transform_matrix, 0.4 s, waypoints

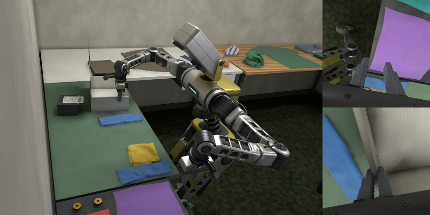R 384 -365 87, 0 0 -100, -15 -99 0, 9. L 330 423 164, 0 -17 -99, 100 -1 0, 31. Base. Camera 790 1038 895, -38 -78 -50, -92 38 11
right matrix: 0.989 -0.151 -0.003 0.384 -0.151 -0.989 0.001 -0.365 -0.003 -0.001 -1.000 0.087; gripper: 0.009
left matrix: 0.005 1.000 -0.002 0.330 0.985 -0.005 -0.172 0.423 -0.172 -0.001 -0.985 0.164; gripper: 0.031
base: 0.000 0.000 0.000

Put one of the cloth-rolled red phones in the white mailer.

right matrix: 0.985 -0.172 -0.003 0.373 -0.172 -0.985 0.002 -0.387 -0.003 -0.001 -1.000 0.087; gripper: 0.007
left matrix: 0.006 1.000 -0.009 0.329 0.986 -0.007 -0.168 0.422 -0.168 -0.008 -0.986 0.164
